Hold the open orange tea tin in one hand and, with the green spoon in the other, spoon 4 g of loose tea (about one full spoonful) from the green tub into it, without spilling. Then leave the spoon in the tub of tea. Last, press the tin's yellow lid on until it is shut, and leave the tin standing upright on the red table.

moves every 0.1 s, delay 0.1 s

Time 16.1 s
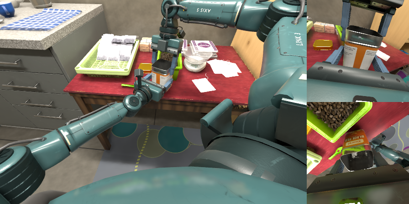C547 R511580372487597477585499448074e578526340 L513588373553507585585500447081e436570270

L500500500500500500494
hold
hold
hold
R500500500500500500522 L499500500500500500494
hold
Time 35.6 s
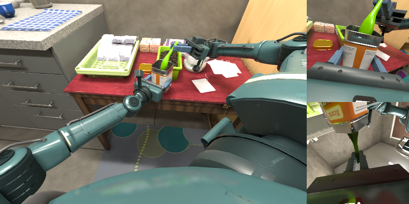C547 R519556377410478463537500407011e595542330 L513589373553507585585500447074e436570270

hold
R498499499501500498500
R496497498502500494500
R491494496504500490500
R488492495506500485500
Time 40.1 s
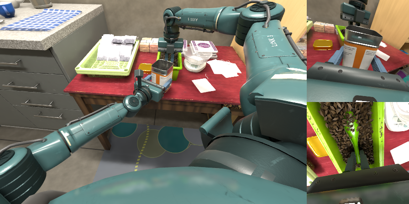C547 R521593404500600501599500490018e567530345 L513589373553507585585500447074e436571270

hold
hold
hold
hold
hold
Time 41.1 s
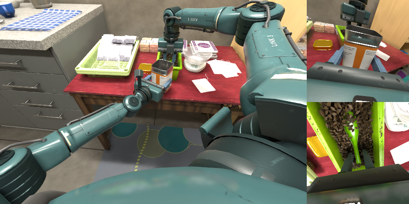C547 R521593405500600501599500490030e567530345 L513589373553507585585500447074e436571270

hold
hold
hold
hold
hold
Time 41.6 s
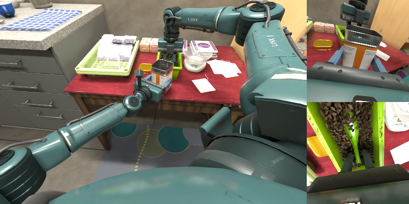C547 R521593405500600501599500490030e567530345 L513589373553507585585500447074e436571270

hold
hold
hold
hold
hold
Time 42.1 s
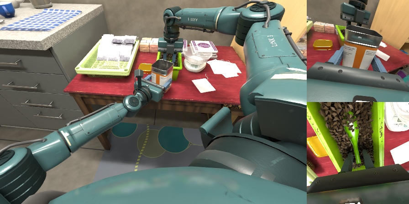C547 R521593405500600501599500490030e567530345 L513589373553507585585500447074e436571270

hold
hold
hold
hold
hold
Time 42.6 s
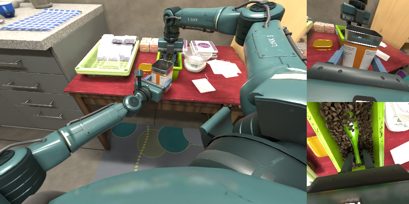C547 R521593405500600501599500490030e567530345 L513589373553507585585500447074e436571270

hold
hold
hold
hold
hold
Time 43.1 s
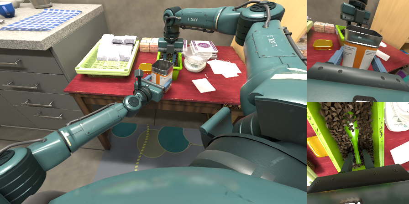C547 R521593405500600501599500490030e567530345 L513589373553507585585500447074e436571270

R500496500
R500491500
R500483500
R500477501500501500500
R498473501500503500500 L500500500
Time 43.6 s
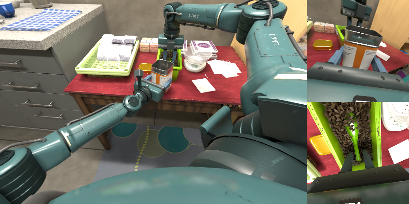C547 R521588404500600501599500490030e567529345 L513589373553507585585500447074e436571270

R496473501500506500540 L501501500
R492477503499512500540 L502503501
R489484505499518501540 L503505501
R484492506499524502540 L503506502
R482497506499529502540e480495504 L504506501
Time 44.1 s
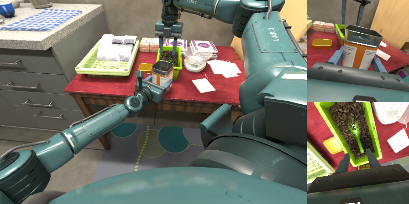C547 R517576406498600500595501469055e563525345 L514591374553507585585500447074e438572269

R480499507498531502539 L503506501500499500500
R480499508499531502500 L501505501
R480502508499531502500 L501504501
R480504507498532502500 L501504500
R480506507498532502500 L501503500
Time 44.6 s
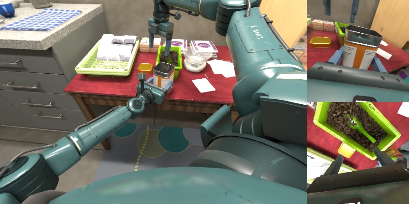C547 R505576410493600498559502419098e550524348 L515593374552507585585500448074e441576268

R480509508499532502500 L500502500
R480510508499531502500 L500501500
R480511508499531502500 L500501500
R482510507499528502500
R485508506499524501500
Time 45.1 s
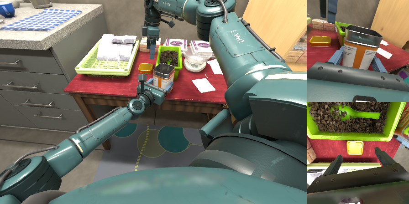C547 R496581414489599500511501401098e541527349 L515594375552507585585500448074e442577268

R489506505499517501500
R493504503500511501500
R497502502
R499500501500502500500
hold
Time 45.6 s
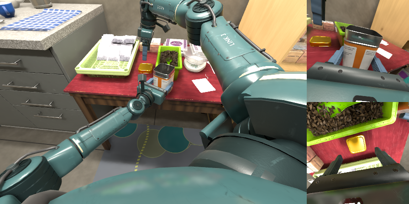C547 R491583415488599501488500401098e534530349 L515594375552507585585500448074e442577268

hold
hold
hold
hold
hold
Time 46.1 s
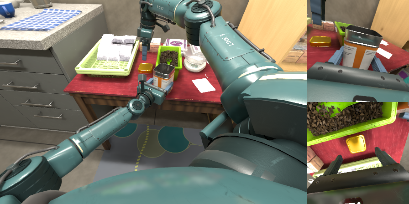C547 R491583415488599501487500401098e534530349 L515594375552507585585500448074e442577268

hold
hold
hold
hold
hold
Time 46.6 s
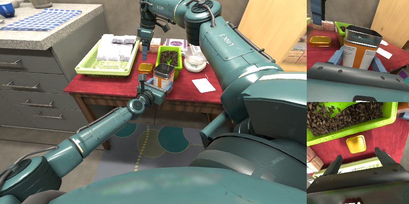C547 R491583415488599501487500401098e534530349 L515594375552507585585500448074e442577268

R500504500
R500510501500499500500
R499518501
R498523502500499500500
R498526502501499500500
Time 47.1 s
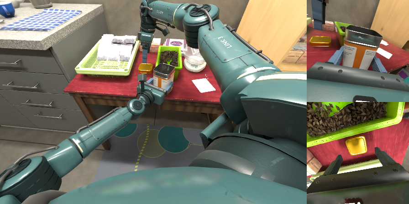C547 R491590416488599501489500401098e533533349 L515594375552507585585500448074e442577268

R498527502501499500500
R498525502
R498521501
R499516501
R500513500
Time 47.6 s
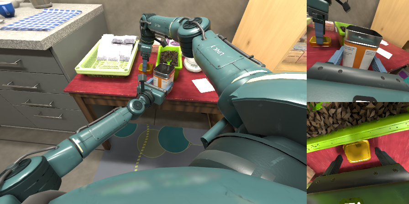C547 R490601417488599502489500401098e531539349 L515594374552507585585500448074e442577268

R499509500
R499506500
hold
hold
hold
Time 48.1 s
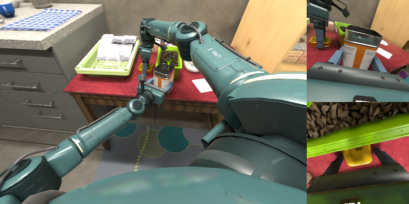C547 R490605417488599502489500401098e530541349 L515594375552507585585500448074e442577268

hold
hold
hold
R500500500500499500460
R500500500500499500460
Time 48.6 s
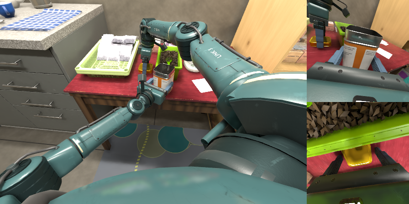C547 R490605417488599502490500401098e530541349 L515594375552507585585500448074e442577268

R500500500500500500460
hold
hold
hold
R500501500500500500460
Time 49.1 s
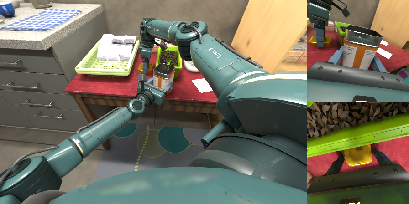C547 R490605417488599502490500401084e530541349 L515594375552507585585500448074e442577268

R500501500500500500490
R500501500500500500490
R500501500500500500490
hold
hold
